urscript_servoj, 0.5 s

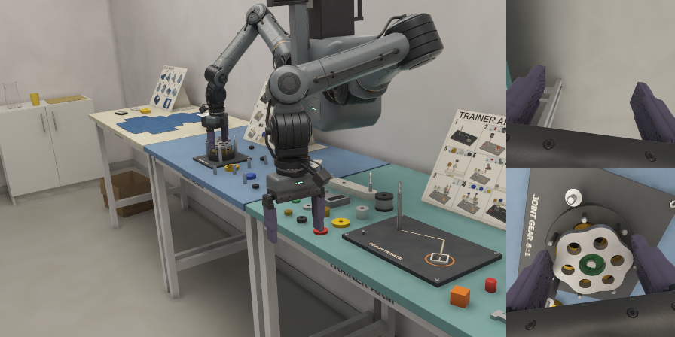R joints -1 124 -39 119 -40 8 -20, 277 -571 76, 2 -8 -100, -73 -68 4, 85. L joints 1 113 -14 100 -74 20 17, 350 599 172, 0 0 -100, 99 13 0, 94. Torso joints 398. Base. Camera 652 1496 601, -23 -93 -30, -96 26 -7
servoj([-0.0185, 2.1697, -0.6892, 2.0855, -0.7057, 0.1455, -0.3432]) # right
rq_move(25) # right
servoj([0.0251, 1.9705, -0.2400, 1.7396, -1.2933, 0.3562, 0.3005]) # left
rq_move(0) # left
set_torso([0.398])
set_base([0.000, 0.000, 0.0000])

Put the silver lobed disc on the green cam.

servoj([-0.0216, 2.1555, -0.6927, 2.0454, -0.7025, 0.2029, -0.3706]) # right
rq_move(52) # right
set_base([0.000, 0.000, 0.0001])
